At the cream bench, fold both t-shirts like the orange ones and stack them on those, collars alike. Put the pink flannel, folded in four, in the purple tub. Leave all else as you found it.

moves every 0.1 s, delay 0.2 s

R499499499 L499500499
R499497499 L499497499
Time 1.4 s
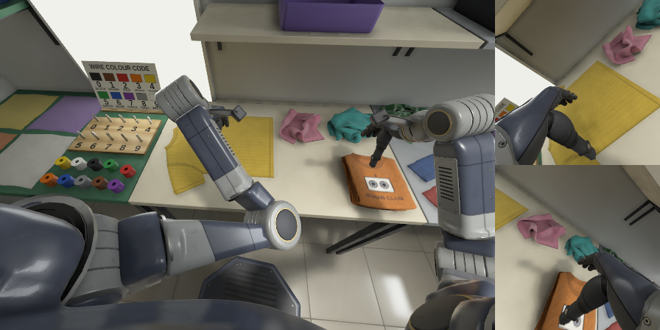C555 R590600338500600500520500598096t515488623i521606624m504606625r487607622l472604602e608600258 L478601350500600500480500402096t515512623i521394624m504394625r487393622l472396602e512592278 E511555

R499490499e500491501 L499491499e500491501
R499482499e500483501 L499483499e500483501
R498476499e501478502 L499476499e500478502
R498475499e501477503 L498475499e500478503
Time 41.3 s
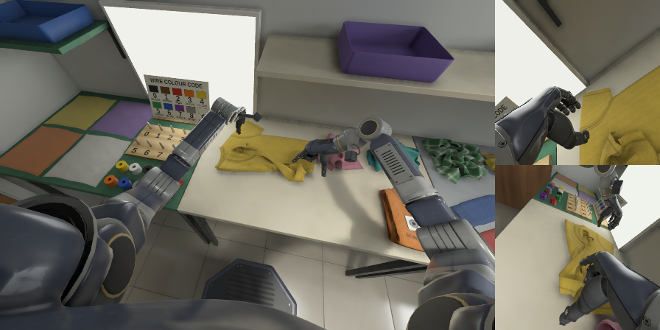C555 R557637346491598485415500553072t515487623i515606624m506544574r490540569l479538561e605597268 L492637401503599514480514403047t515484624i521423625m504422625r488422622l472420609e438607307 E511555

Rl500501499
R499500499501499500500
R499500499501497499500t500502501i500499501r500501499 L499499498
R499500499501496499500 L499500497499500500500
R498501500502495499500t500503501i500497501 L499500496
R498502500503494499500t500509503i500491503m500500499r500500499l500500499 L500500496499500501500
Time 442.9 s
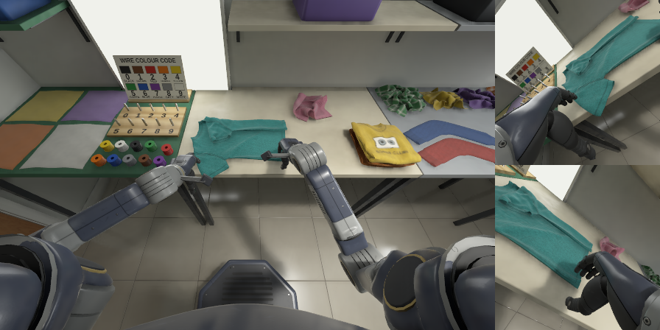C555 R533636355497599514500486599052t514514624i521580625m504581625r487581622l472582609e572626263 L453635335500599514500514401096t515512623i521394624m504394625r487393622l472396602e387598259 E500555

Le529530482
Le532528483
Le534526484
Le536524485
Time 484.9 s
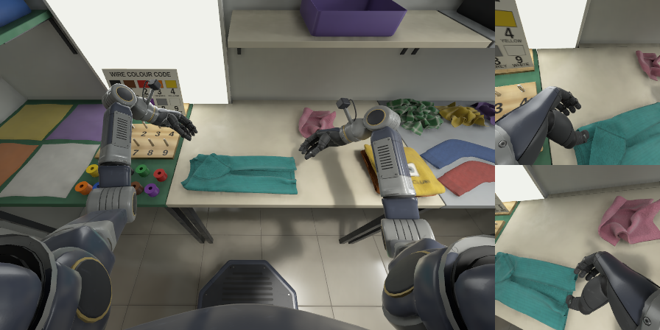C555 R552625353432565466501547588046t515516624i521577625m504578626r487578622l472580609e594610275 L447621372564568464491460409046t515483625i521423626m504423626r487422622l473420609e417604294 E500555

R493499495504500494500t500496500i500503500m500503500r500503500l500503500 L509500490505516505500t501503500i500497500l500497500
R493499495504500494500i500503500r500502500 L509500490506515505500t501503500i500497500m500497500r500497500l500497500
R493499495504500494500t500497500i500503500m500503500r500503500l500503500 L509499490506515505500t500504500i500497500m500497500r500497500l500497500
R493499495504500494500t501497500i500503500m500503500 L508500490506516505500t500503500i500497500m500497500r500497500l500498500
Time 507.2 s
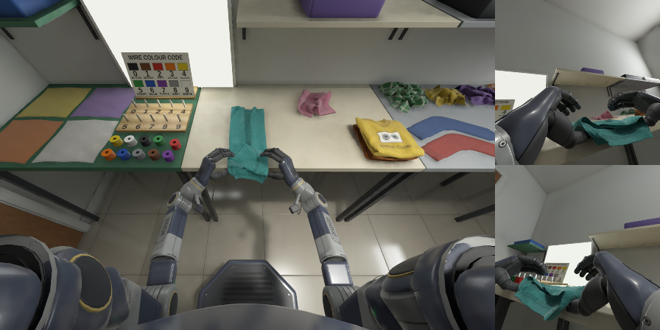C555 R515637351418527551500412547052t515511624i521578625m504578625r487578622l472580609e557630241 L484637352582527550500588453046t515483624i521423625m504422625r487422622l473420609e446631242 E500555

Rt500502500i500500501m500499500r500501500l500500501
Ri500501500m500501500r500502500l500502500
hold
Rm500501500r500501500
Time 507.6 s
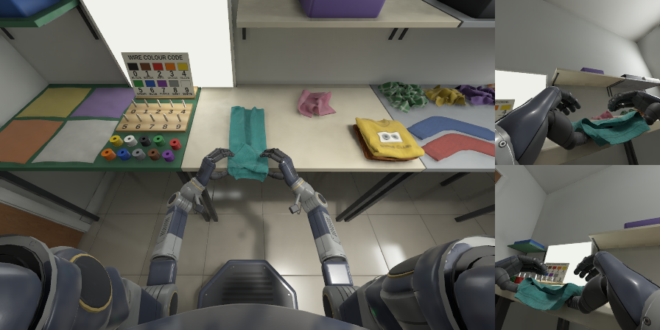C555 R515637351418527551500412547044t515517624i521576626m504576625r487576622l472578610e557630241 L484637351582527550500588453047t515484624i521422625m504422625r488422622l473420609e446631242 E500555

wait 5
Rt500501500r500496500l500495500 Lt500498500r500504500l500505500
Rt500506500i500497500m500498500r500494500l500494500 L500500500t500493500i500503500m500501500r500505500
R500500499t500503500m500496500r500497500l500497500 L500500501t500497500m500503500r500503500l500503500
R500501499t500504500i500498500m500498500r500497500l500497500 L500501501t500497500i500502500m500501500r500503500l500502500
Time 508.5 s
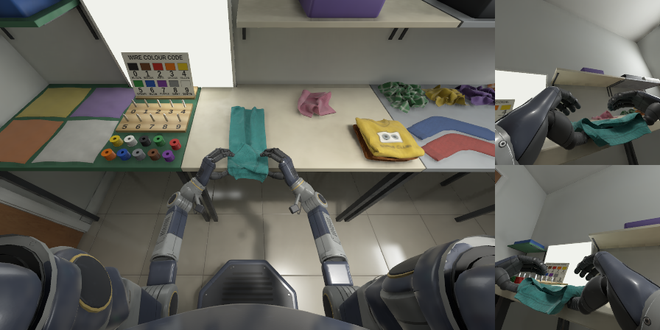C555 R515637351418527551500412547046t515516624i521577625m504578625r487576622l472578609e557630241 L484637352582527550500588453046t515483624i521422625m504422625r488424622l473422609e446631242 E500555

Rt501510498i500495499m500497499r500497500l500497500 Lt501490498i500505499m500504499r500503500l500503500
R500501499t500504500i500496500m500495500r500496500l500496500 L500501499t500497500i500504500m499505500r500505500l500505500
R500501498t500503500 Lt500498500
R500501498t499501501i500498501m500496501r500496500l500496500 L500501499t499500501i500503501m500504501r500504500l499504500
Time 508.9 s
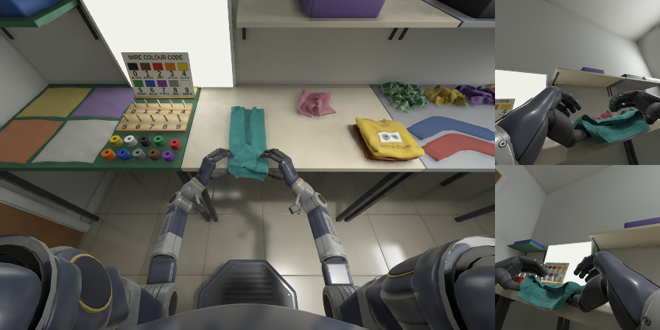C555 R515638351418527551500412547034t516525624i521573625m504574625r487572622l472573609e557630241 L484638352582527550500588453034t516475623i521427625m504425625r488428622l473426609e445631243 E500555

R500501499i500496500m500495500 L500501499i500504500m500504500
R500501498t500503500i500496500m500495500r500495500l501495500 L500502499t500497500i500504500m500505500r500505500l500505500
R500502498t500504500i500495500m500494500r500496500 L500502498t500496500i500505500m500505500
R500502498t500504500i500496500m500495500r500495500l500495500 L500502498i500504500m500505500r500505500l500505500
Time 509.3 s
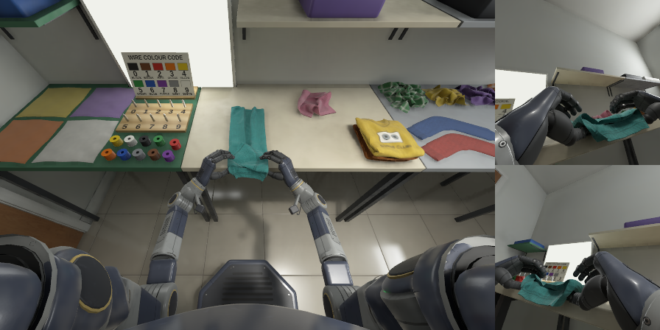C555 R515639351418527551500412547027t515526624i521569625m504568625r487567622l472569609e557630242 L484639352582527550500588453028t515474624i521432625m504431625r488433622l472431609e445631243 E500555

R500502497t500504500i500495500m500495500r500496500l500496500 L500503497t500497500i500505500m500505500r500504500l500504500
R500503497t500504500i500495500m500494500r500495500l500496500 L500503497t500496500i500505500m500505500r500505500l500505500
R500503497t500504500i500495500m500495500r500495500l500495500 L500503497i500505500m500505500r500505500l500505500
R500503497t500504500i500495500 L500502497t500496500i500505500m500505500
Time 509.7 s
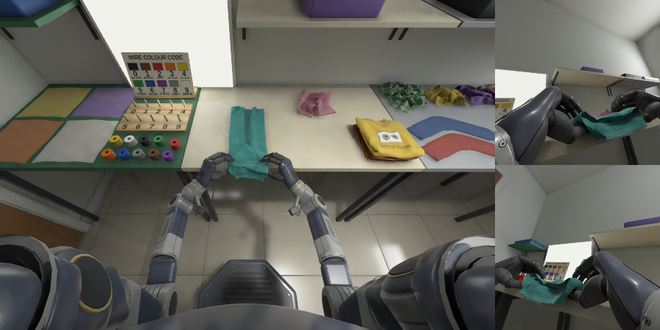C555 R515640350418527551500412547017t515531624i521563625m504561626r487562622l472564609e557630241 L484640351582527550500588453019t515471624i521437625m504437625r488438622l473436609e445631243 E500555

Rt500504500 L500501498t500496500
R500500498t500508498i500496499m500497499r500495500l500495500 Lt500496500
Rt501516494i500492497m500494498r500494500l500494500 Lt500496499i500503499m500502499r500505500l500505500
Rt502517494i500491497m500493498 Lt501488496i500507498m500504499r500506500l500506500
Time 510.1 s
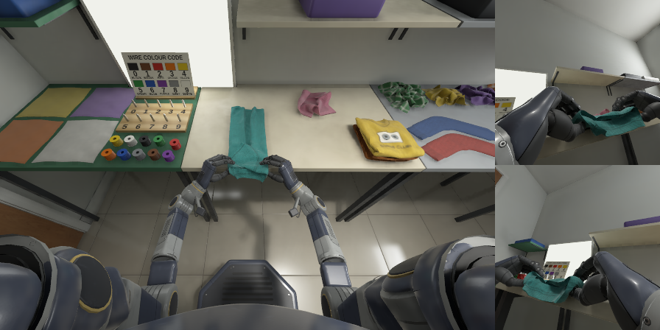C555 R515641350418527551500412547007t515535624i521558625m504557625r487557622l472559609e556631241 L484641351582527550500588453009t515466624i521442625m504443625r488443622l473441609e446631242 E500555

Rt501511496i500494498m500495499 Lt502482493i500511496m500506497
Rt501510496r500498500l500499500 Lt501485494i500508497m500505498
Rt500507498i499496499l500498500 Lt501488496l500501500
Rt500505499i499497499m500497499r500498500 Lt501490497i499506498m501503499r500501500
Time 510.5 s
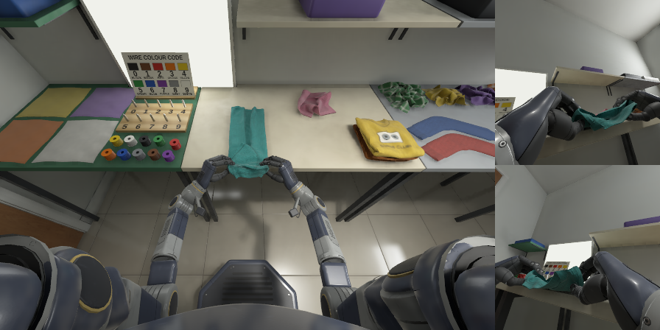C555 R515641350418527551500412547001t516539623i521556625m504554625r487552622l472554609e556631241 L484641351582527550500588453002t516461623i521445625m504445624r488448622l473446609e446631242 E500555

Rt500509497i499495498m500496498 Lt501485494i499509496m501505498l500501500
Rt501517493i500491496m501494497 Lt502482493i499511496m501506498r500501500
Rt502520492i500489496m501493497 Lr500501500
Lt502482493
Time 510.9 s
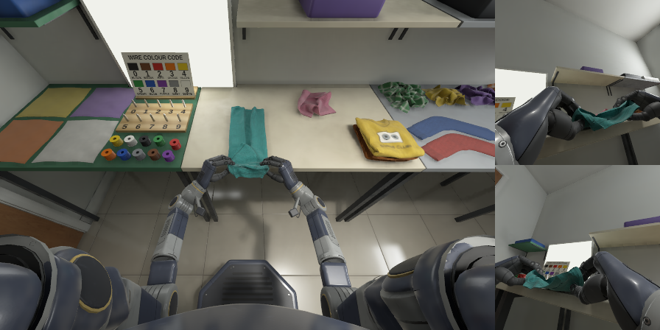C555 R515641350418527551500412547001t516539623i520556625m504554626r487550622l472552609e556631241 L484641351582527550500588453001t516461623i521445625m504445625r488449622l473447609e446631242 E500555

Lt502481492i499512495r500501500l500501500
Ri499488496r500499499l500499500 Lm500506497
Rm500492496 Lr500501500
Rt501520491r500498500
hold
R500499498 L500499498
R500497496 L499497495
R501494492 L499495492
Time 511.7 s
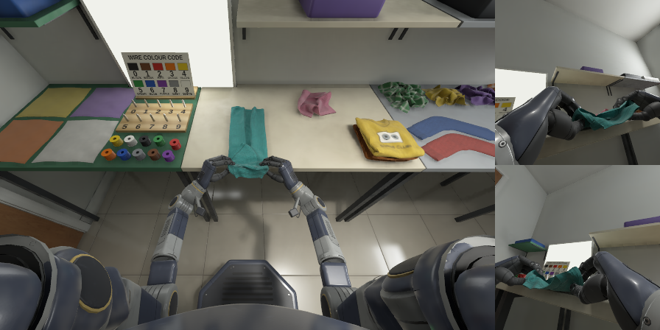C555 R515641350418527551500412547000t516539624i522555625m503554626r487549622l472551609e556631241 L484641351582527550500588453001t516461623i522445625m504445625r488450622l473448609e446631242 E500555

R501491488499500500500 L499492489499500500500
R501488486498500500500 L498489486498500500500
R501485483497500500500e457493492 L499485482497500500500
R501483480497500500500 L500483480497500500500
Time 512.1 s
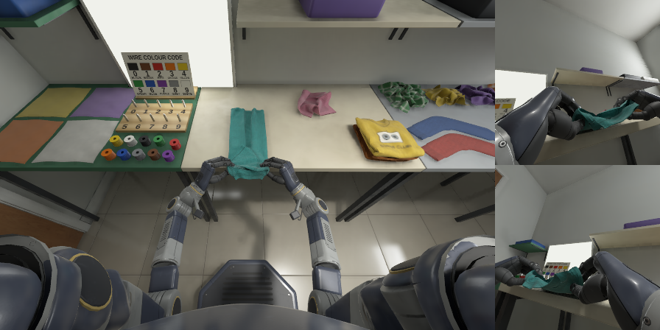C555 R515638346418528551500412548000t516540624i522555625m503554625r487549622l472551609e547630238 L484639347582527550500588452001t516461623i522445625m504445625r488450622l473448609e448630239 E500555

R500482479495500500500 L500482479496500500500
R499482479494499500500 L500481479494500500500
R500481480493499500500 L500480480492500500500
R500480482492499500500m501492497 L500480483492500500500
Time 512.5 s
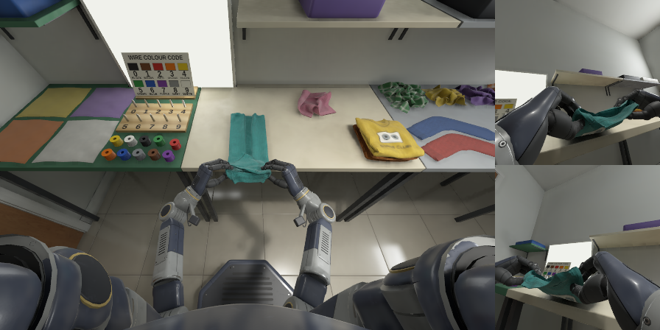C555 R516631338419531549500416554000t516540624i522555625m503554625r487548622l472551609e530626234 L484631339582531548500585447001t516461623i522445625m504445625r488450622l473448609e457629230 E500555

R500478486491500500500 L500479486492500500500
R500477490491500500500t502521491 L500477489491501500500e509495491
R501476492491500500500i498488495l500499500 L500476492491501500500
R500476494490500501500 L500475494490500499500
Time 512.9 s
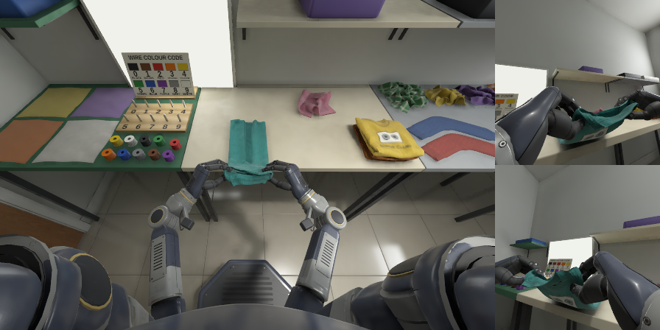C555 R516623331419537545500423564000t516539624i522555625m504553626r487548622l472551609e521622228 L483623332582537544500577436001t516461623i522445625m504445625r488450622l473448609e463626222 E500555

R500474495489499501500 L501475495489500499500
R500474496489499500500e504503501 L501474496489500500500
R500476497490500500500 L500476497489500500500
R500479498491501500500 L499479499490500500500
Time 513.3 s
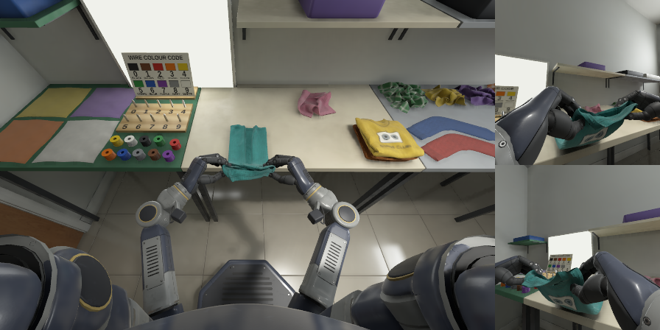C555 R516612328418543538500434575000t516539624i520555625m504553626r487548622l472550609e521621226 L484612329582543537500566425001t516461623i522445625m504445625r488450622l473448609e464625221 E500555

R500484499493500500500 L500484499493500500500
R500489499495500501500 L501489499495500499500
R500494499 L500494499
hold
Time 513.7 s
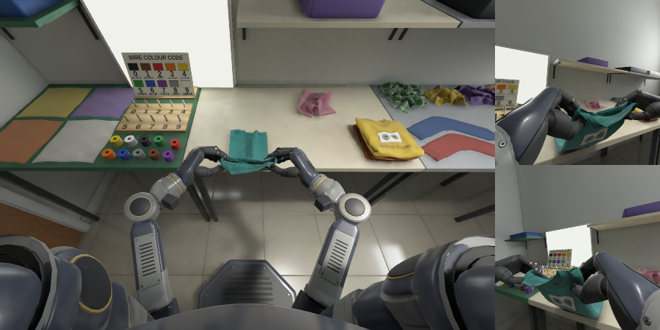C555 R516604328418548532500444583000t516540624i520555625m504553626r487548622l472550609e524623228 L483605329582548532500556417001t516461623i522445625m504445625r488450622l473448609e460626224 E500555

R500499499500500500500
hold
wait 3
R500495499498500500500 L501495499498500501500
R500490499496500500500 L501490499496500501500
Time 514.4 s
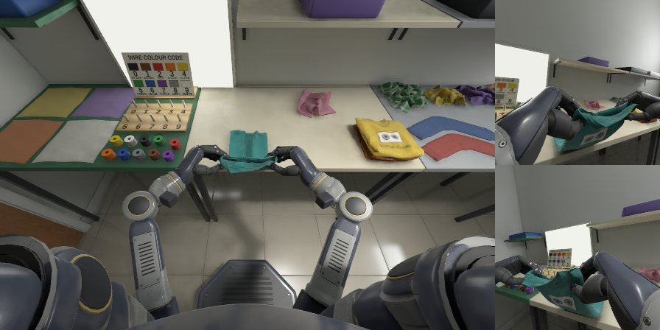C555 R516604328418548532501446584000t516540624i520555625m504553626r487548622l472550609e525624228 L483604329582548531500555416001t516461623i522445625m504445625r488450622l473448609e460627225 E500555

R501486499494500500500 L500485499494500500500
R501484499492500500500 L500484499492500500500
R500488502490500500500 L500488502490500500500
R500493507488500500500 L500494506488500500500
